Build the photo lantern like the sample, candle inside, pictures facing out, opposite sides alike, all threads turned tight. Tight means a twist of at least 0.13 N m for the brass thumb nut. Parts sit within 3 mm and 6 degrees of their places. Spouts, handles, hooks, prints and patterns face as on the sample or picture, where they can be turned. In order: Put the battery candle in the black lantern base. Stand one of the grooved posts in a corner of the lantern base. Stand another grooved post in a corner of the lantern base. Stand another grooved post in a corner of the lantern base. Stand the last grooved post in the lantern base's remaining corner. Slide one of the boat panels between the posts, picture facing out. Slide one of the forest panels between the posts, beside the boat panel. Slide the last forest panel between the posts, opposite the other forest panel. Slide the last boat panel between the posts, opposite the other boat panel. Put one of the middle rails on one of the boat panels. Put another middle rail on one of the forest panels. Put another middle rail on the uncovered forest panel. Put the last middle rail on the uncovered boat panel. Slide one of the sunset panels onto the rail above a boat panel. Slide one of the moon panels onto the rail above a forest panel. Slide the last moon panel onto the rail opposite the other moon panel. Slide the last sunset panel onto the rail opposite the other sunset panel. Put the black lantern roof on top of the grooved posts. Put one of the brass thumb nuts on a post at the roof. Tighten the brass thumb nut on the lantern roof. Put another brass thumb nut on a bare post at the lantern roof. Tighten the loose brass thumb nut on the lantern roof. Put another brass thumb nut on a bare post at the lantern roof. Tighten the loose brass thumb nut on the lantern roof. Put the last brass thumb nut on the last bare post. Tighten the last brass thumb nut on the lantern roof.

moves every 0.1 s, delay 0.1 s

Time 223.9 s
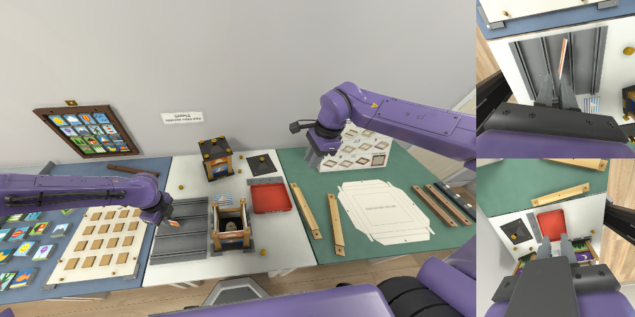C548 R560603337500600500509500400022e618548276 L434650306501600500521500598017e385542263

hold
L499501500
hold
hold
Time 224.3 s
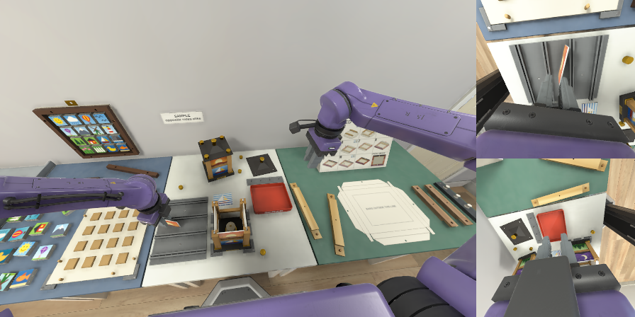C548 R560603337500600500509500400022e618548276 L432651306500600500518500598017e384542262

L497502502
L494505505
L490511509500499500500
L487515511
L486519511
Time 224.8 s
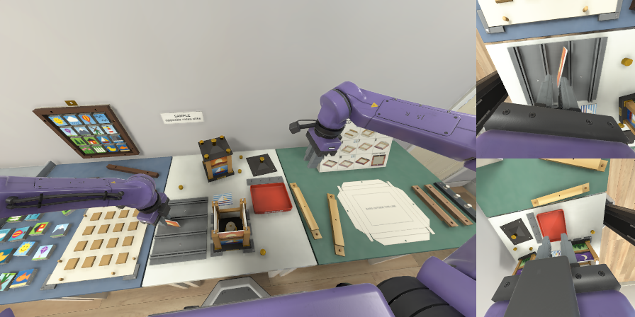C548 R560603337500600500509500400022e618548276 L430652307500600500517500598017e384543263

L489520509500499500500
L493519505
L497516502
L499511500
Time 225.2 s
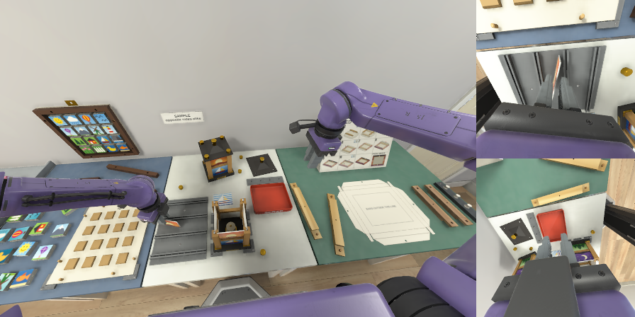C548 R560603337500600500509500400022e618548276 L427659310500600500516500599017e384547266

L500507500
hold
hold
hold
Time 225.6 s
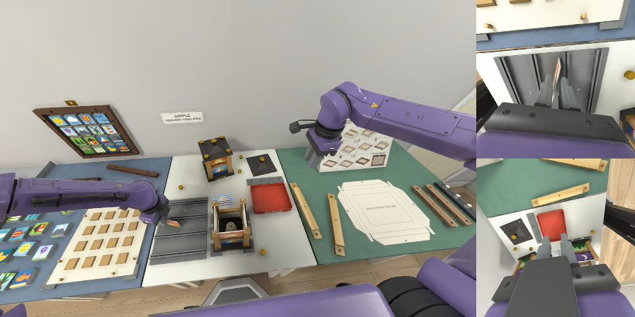C548 R560603337500600500509500400022e618548276 L426662310500600500516500599017e384548268

L500500500500500500483
hold
hold
hold
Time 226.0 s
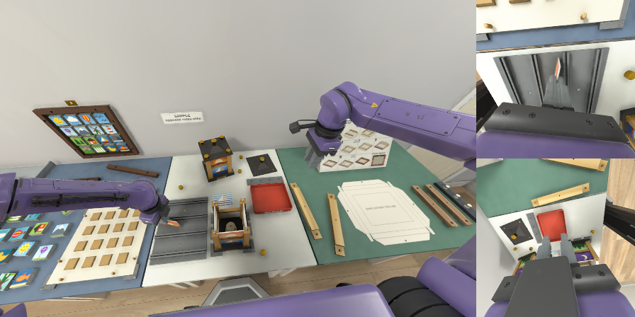C548 R560603337500600500509500400022e618548276 L426662311500600500516500599002e384548268

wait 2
L500495500e497500496
L501489500500501500500
L505479500500506500500
L510471501500513500500
L520464502500525500500
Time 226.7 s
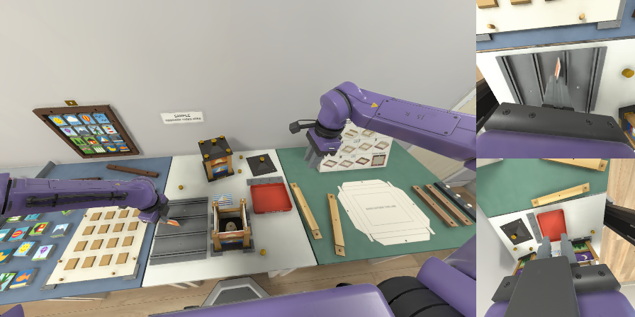C548 R560603337500600500509500400022e618548276 L427659310500600500518500598002e384547266

L529461503500536500500e505489498
L538461504500546500500e508492504
L543462505500552500500e510494509
L545463505500555500500e514494513
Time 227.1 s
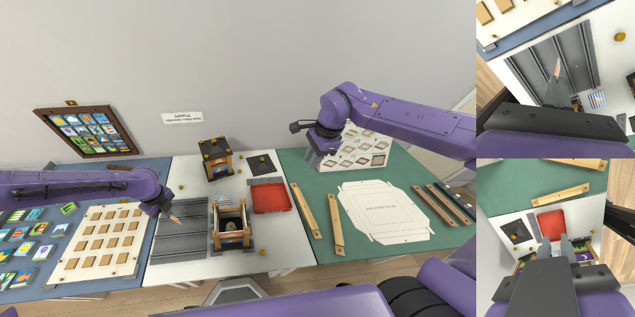C548 R560603337500600500509500400022e618548276 L435646312500600500552500585002e385543265

L546463505500557500500e514495514
L546463505500557500500
L546463505499557499500
L546463505499557499500
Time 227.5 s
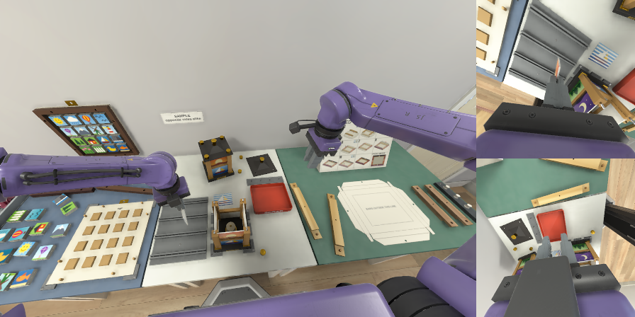C548 R560604337500600500509500400022e618548276 L451634313499600500594500535002e390541269

L546463505500557499500
L546466505500557499500e522501520
L546470505500557500500e523505522
L545478505500557500500
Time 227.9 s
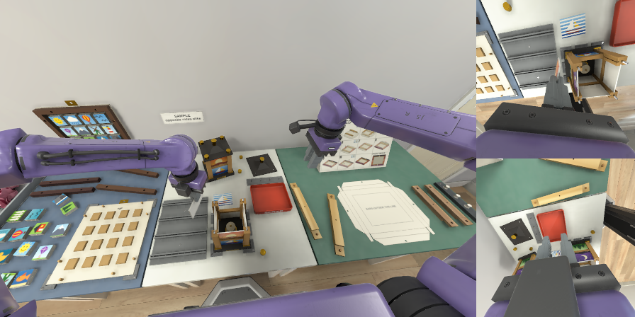C548 R560603337500600500509500400022e618548276 L466621315500600500595500469002e397540275

L545485505500557500500
L544493505500555499500
L542498504500552499500
L535505503500543499500
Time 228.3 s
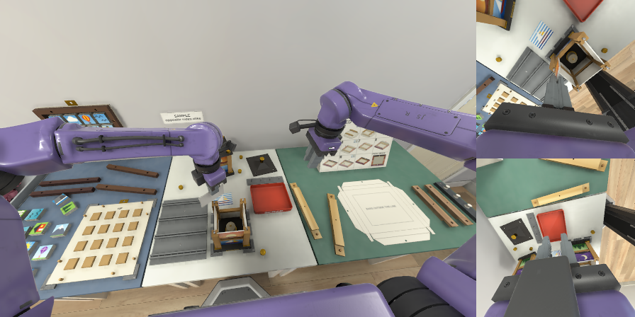C548 R560603337500600500509500400022e618548276 L482615317499600500555500416002e407543284

L527510503500534499500
L516515502500521499500e511518513
L508516501e505515509
L502514500501503500500e501511505
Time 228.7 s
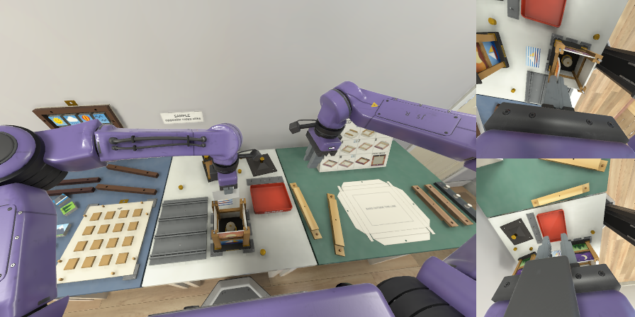C548 R560603337500600500509500400022e618548276 L492617318500600499513499401002e414548290

L500510500501501500500
hold
L500502500
hold
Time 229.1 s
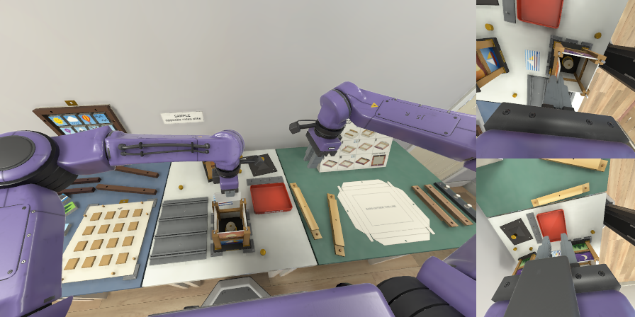C548 R560603337500600500509500400022e618548276 L493621318500600500510500400002e415552292

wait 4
L500501500
L501503500
L501505500
L501507500
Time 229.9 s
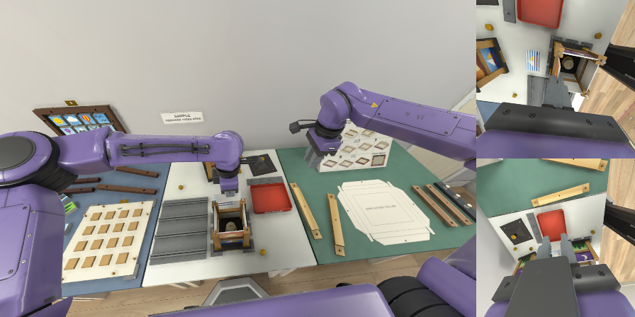C548 R560603337500600500509500400022e618548276 L493622318500600500510500401002e414552292

L500507500
L500508500
L500507500
hold
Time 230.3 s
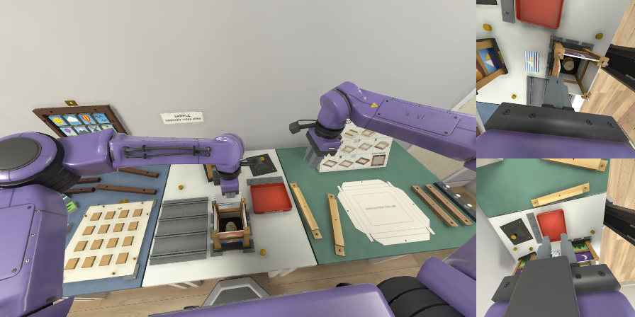C548 R560603337500600500509500400022e618548276 L493624318500600500510500401002e415553292

hold
hold
hold
L500504500
L500509500
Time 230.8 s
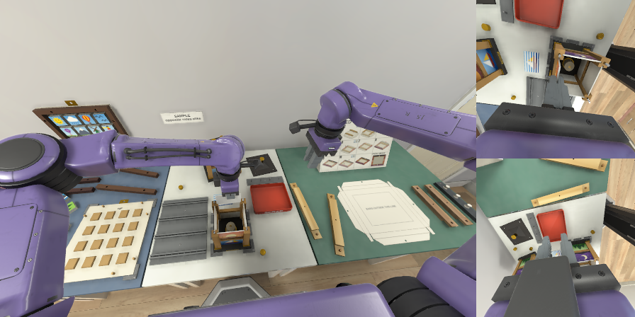C548 R560603337500600500509500400022e618548276 L493626318500600500510500401002e415554292

L500519500
L499525500
L499529500
L499527500
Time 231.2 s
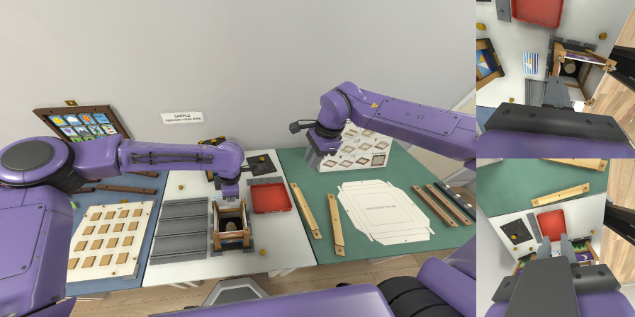C548 R560603337500600500509500400022e618548276 L493632318500600500510500401002e415556293

L500521500
L500515499
L500509499
L500506500
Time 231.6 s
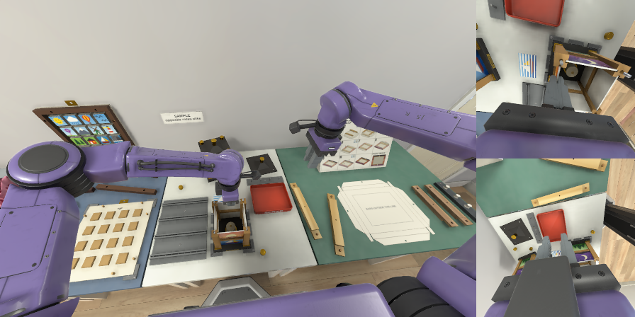C548 R560603337500600500509500400022e618548276 L493639318500600500510500401002e416560295

L500503500
hold
hold
L500501500500500500512
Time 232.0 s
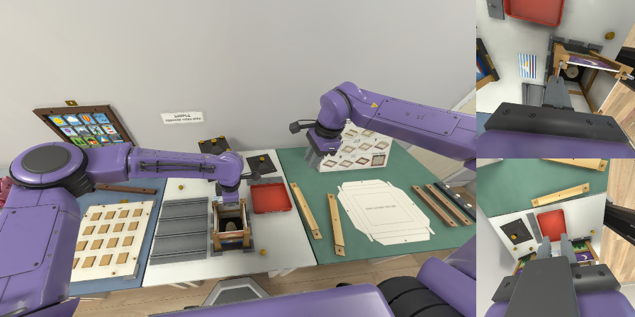C548 R560603337500600500509500400022e618548276 L493640318500600500510500401002e416560295

hold
hold
hold
L500497499e498502500
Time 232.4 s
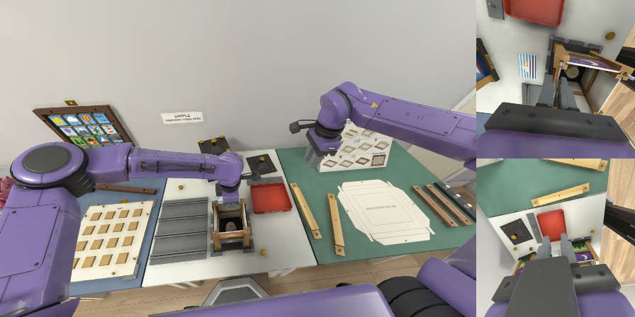C548 R560603337500600500509500400022e618548276 L493640318500600500510500401014e416560295

L500492499
L497484499500498500500
L491475499500494500500
L479469498500486500500
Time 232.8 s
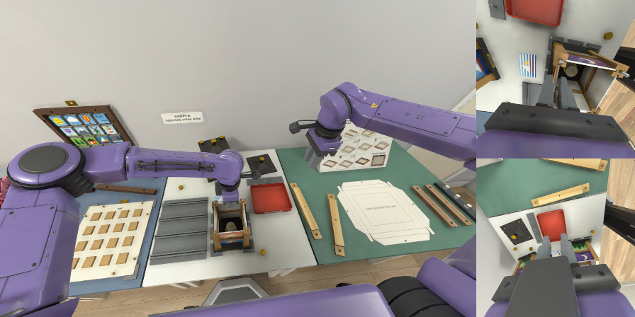C548 R560604337500600500509500400022e618548276 L493637318500600500511500401014e416560295

L465466496500476500500
L449467494500466500500e456474469
L436469493500457500500e449476460
L429472492499451500500e446480453
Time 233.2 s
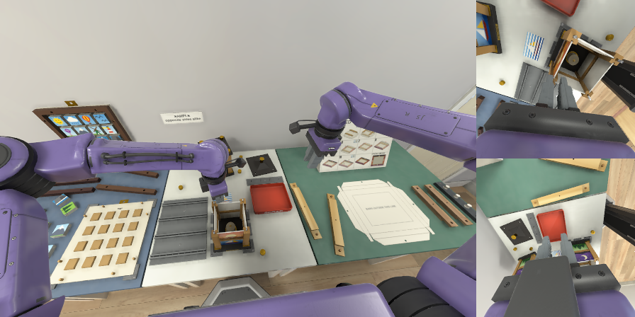C548 R560604337500600500509500400022e618548276 L480626317500600501539501408014e406552288

L426474491499449500500
L425474490499448500500
L425474490499448501500
L425473491499448501500
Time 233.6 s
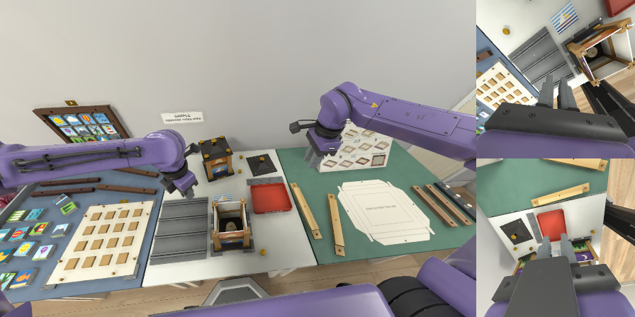C548 R560603337500600500509500400022e618548276 L456617314501600501584500446014e388546271

L425474491499448501500e465507442
L428475492499451501500
L434478492499455500500
L447482494499463501500
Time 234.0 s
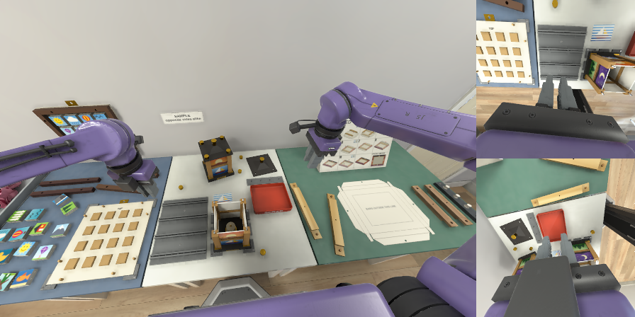C548 R560604337500600500509500400022e618548276 L431608311501600501600499502014e376547250

L462487495499473501500
L477492497499483501500
L489496499
hold
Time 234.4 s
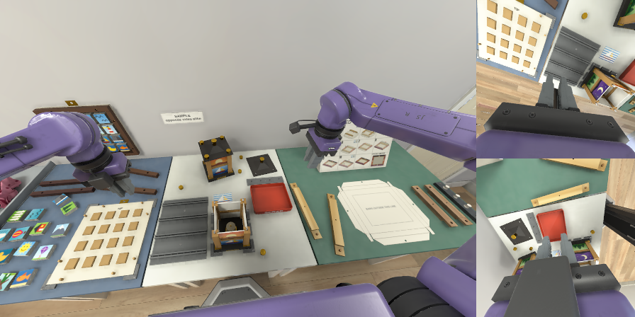C548 R560604337500600500509500400022e618548276 L418604309501600500595499533014e371551240

hold
hold
hold
B504500500
B516500500
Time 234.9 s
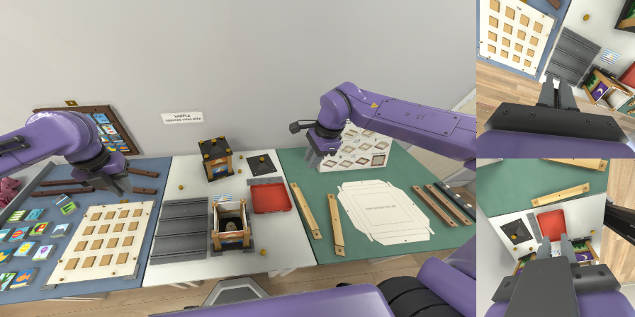C548 R560604337500600500509500400022e618548276 L418604309500600500594500534014e371551240

B531500500
B540500500
B536500500
B521500500
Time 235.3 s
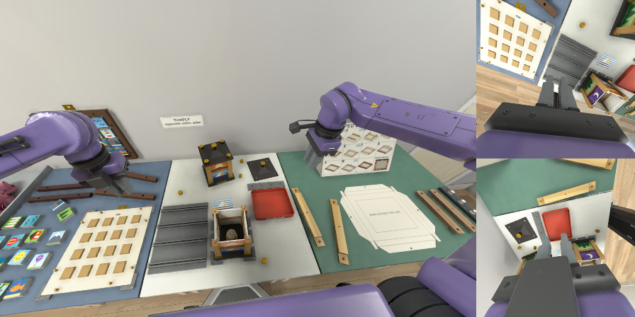C548 R560603337500600501509501400022e618548277 L418603310500600500594500534014e371551241

hold
hold
hold
hold
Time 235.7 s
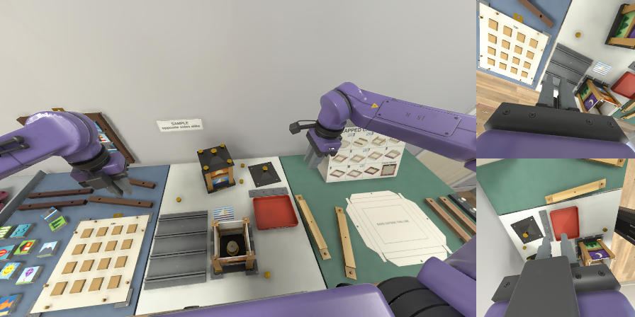C548 R560604336500600500509500400022e619548274 L418604308500600499594500534014e371551238

hold
hold
hold
L500498496
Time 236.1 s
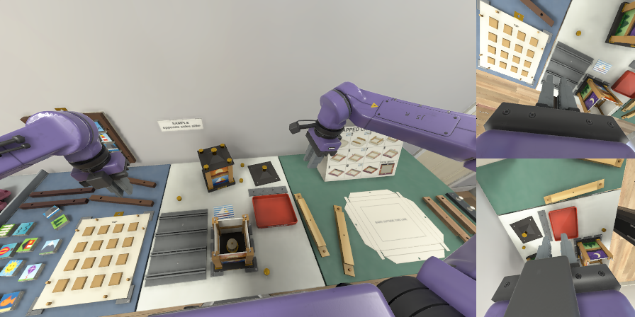C548 R560604337500600500509500400022e618548275 L418604309500600499594500534014e371551238

hold
hold
hold
hold
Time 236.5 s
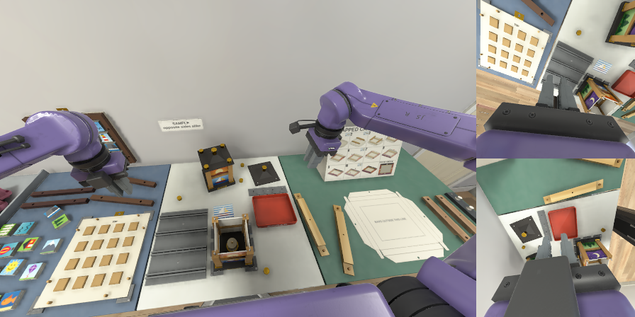C548 R560603337500600500509500400022e618548277 L418603310500600500594500534014e371551240

R499504503
R497508506500499500518
R493517516500497500500
R489526526500495500500
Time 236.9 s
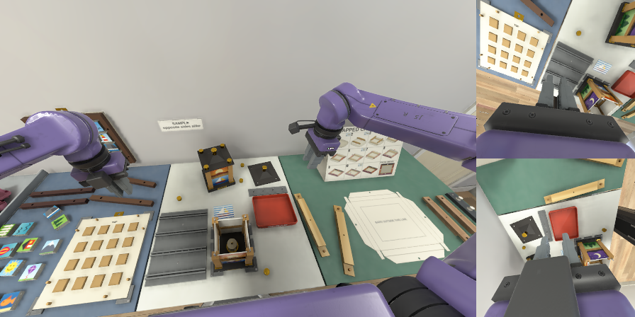C548 R560605338500600500509500400041e618548277 L418603309500600500594500534014e371551240

R485535534500494500500
R483541539500493500500
R482544541501493500500
R482544542501492500500
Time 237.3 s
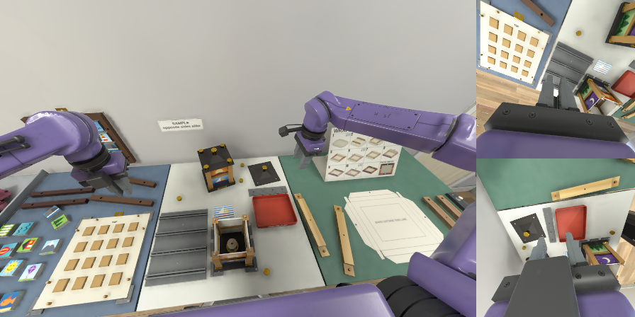C548 R556615348500600499515499401040e611548286 L418604309500600500594500534014e371551239

R481545542501492501500
R481545543501492501500
R481545543501493501500
R482545543501493500500
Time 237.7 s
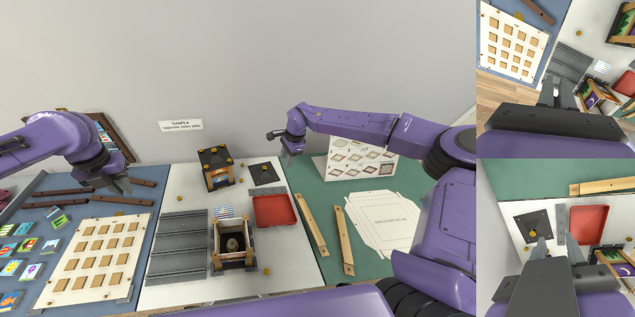C548 R549630362500600499524499403040e599553299 L418604309500600500594500534014e371551240

R482545542501493500500
R482544542501492500500
R483541539501493500500
R485536535501494500500
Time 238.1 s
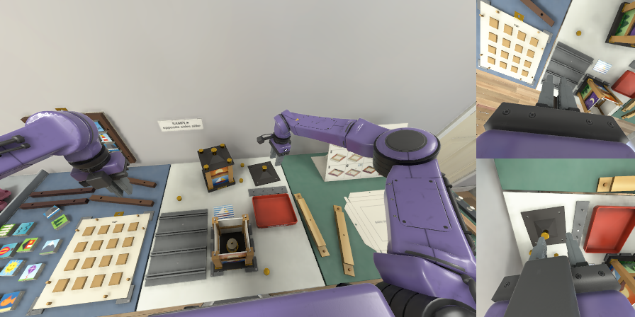C548 R543645376500600499532499405040e585563309 L418604309500600500594500534014e371551240

R488527526501495500500
R492518517
R496509509
hold
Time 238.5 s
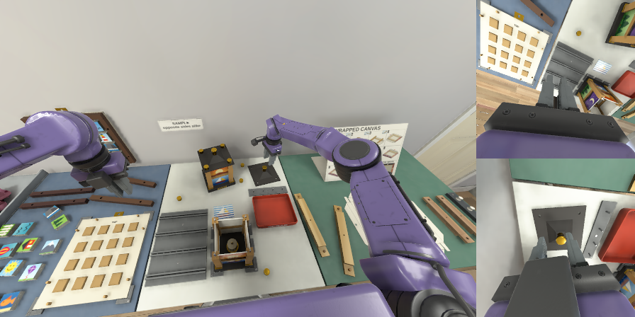C548 R539656386500600499538499408040e571574313 L418604309500600500594500534014e371551239

hold
hold
hold
R499501498500501500500
R496503495500503500500
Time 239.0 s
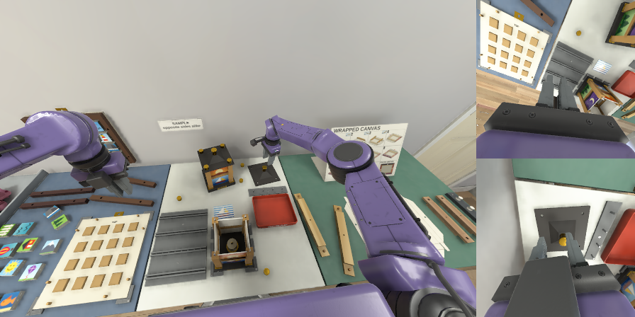C548 R538657387500600500539500408040e569576314 L418604309500600500594500534014e371551240

R493506490500506500500
R491510487500509500500
R491514487500509500500
R493517489500507500500
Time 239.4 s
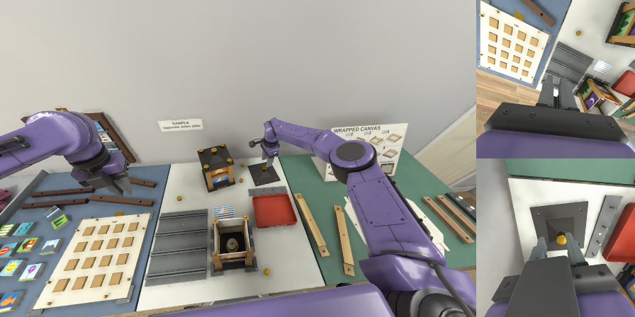C548 R536659385500600500533500406040e571575314 L418604309500600500594500534014e371551240

R496518494
R498517497500502501500
R499513500
R499509500
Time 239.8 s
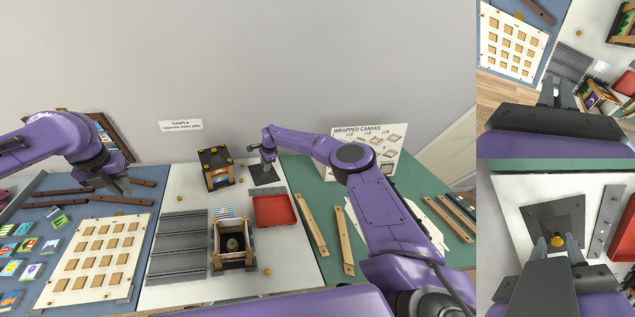C548 R535664382500600500527500404040e571577314 L418604309500600500594500534014e371551240

R500504500
hold
hold
R500500500500500500460
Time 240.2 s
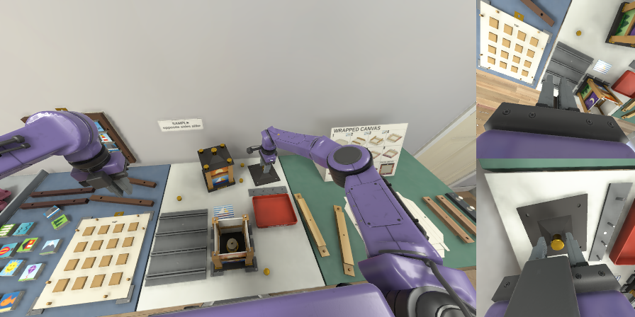C548 R534667382500600500527500404040e571579314 L418604309500600500594500534014e371551240

hold
hold
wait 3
R500495499
R499490498
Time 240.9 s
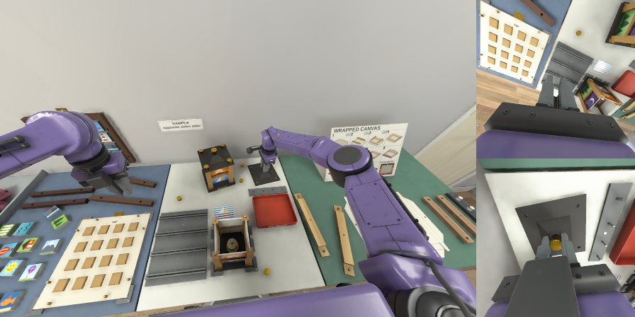C548 R534667382500600500527500404024e571579314 L418604309500600500594500534014e371551240

R497478493
R493469487500501500500
R489459477
R485454470500502500500
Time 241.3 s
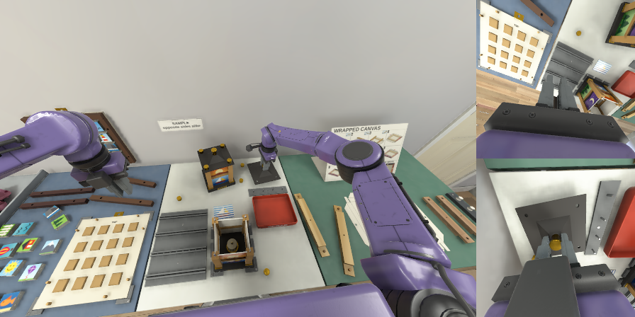C548 R533660379500600500526500404024e574574313 L418604309500600500594500534014e371551239

R483451464500502500500
R481450462500503500500
R481450460
R480451460499502500500
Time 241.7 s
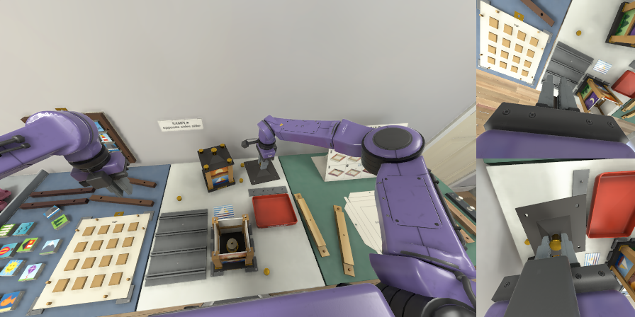C548 R527643368500600501524501403024e581562310 L418604309500600500594500534014e371551240

R480453459499502500500
R479456458499503500500
R477463454499503500500
R475472451499503500500
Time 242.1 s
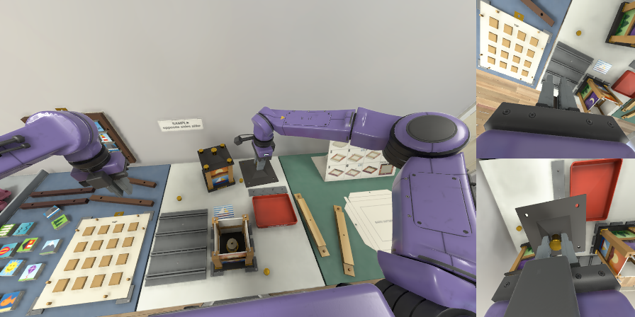C548 R520628354499600501521501402024e585551305 L418604309500600500594500534014e371551240

R473481447499503500500
R471488444500503500500
R470491442500503500500
R470493441500503500500
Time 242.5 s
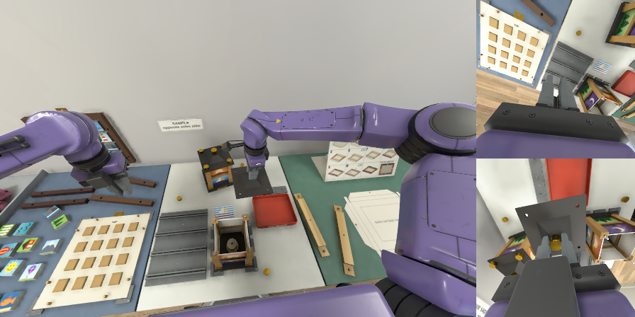C548 R511621336500600501517501402024e586545303 L418604309500600500594500534014e371551240

R470492441499504500500
R471493442499504500500
R472494444
R474496448499503501500
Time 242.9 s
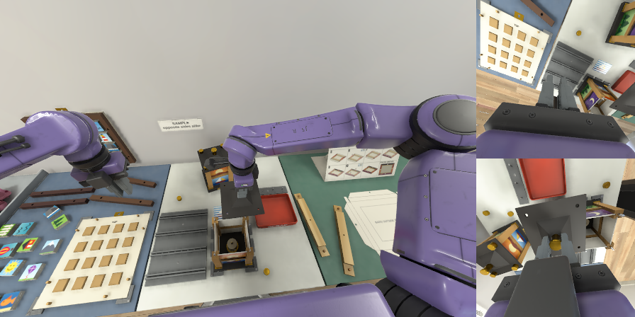C548 R501619316500600501513501401024e582542302 L418604309500600500594500534014e371551240

R478499458
R484503469500502501500
R490505482500501500500
R496505491
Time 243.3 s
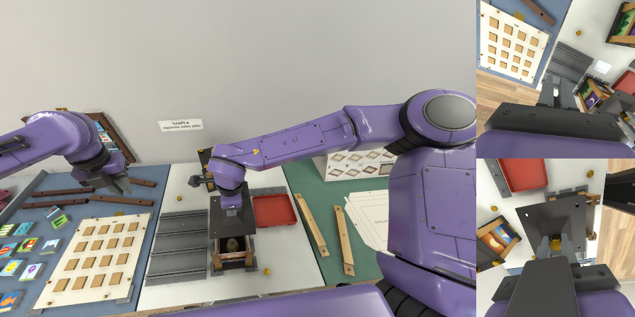C548 R494619302499600501511501401024e576540303 L418604309500600500594500534014e371551240

R499503497
hold
hold
R500500500
hold
